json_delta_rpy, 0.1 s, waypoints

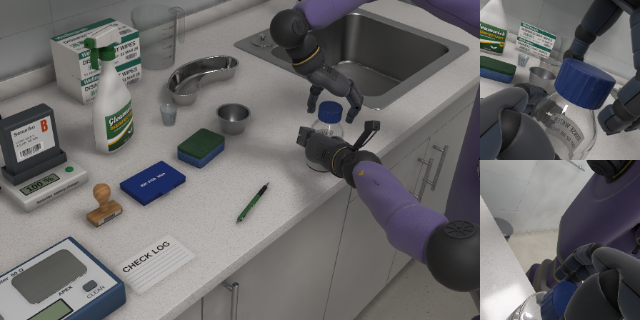R 415 -303 130, -4 -7 -100, -94 34 1, 64, tips 16 0 106, 26 80 106, 7 80 106. L 412 -300 58, -36 -80 -47, -91 41 0, 58, tips 16 -7 106, 26 -81 107, 7 -81 107. Camera 667 676 735, -6 -80 -60, -100 4 5

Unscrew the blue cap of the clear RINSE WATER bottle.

{"right": {"position": {"x": 0.5, "y": -0.1, "z": 1.6}, "rotation": {"roll": -8.6, "pitch": 2.5, "yaw": -48.4}, "thumb": {"thumb_x": 0.1, "thumb_y": 0.1, "thumb_z": 0.0}, "index": {"index_x": 0.0, "index_y": 0.2, "index_z": 0.0}, "middle": {"middle_x": 0.0, "middle_y": 0.2, "middle_z": 0.0}}, "left": {"position": {"x": 0.1, "y": 0.1, "z": -0.4}, "rotation": {"roll": -0.2, "pitch": 0.3, "yaw": 10.3}, "grip": 0.53, "thumb": {"thumb_x": 1.9, "thumb_y": -46.0, "thumb_z": -12.0}, "index": {"index_x": 0.0, "index_y": 35.1, "index_z": -7.9}, "middle": {"middle_x": 1.0, "middle_y": 19.8, "middle_z": -1.8}}}
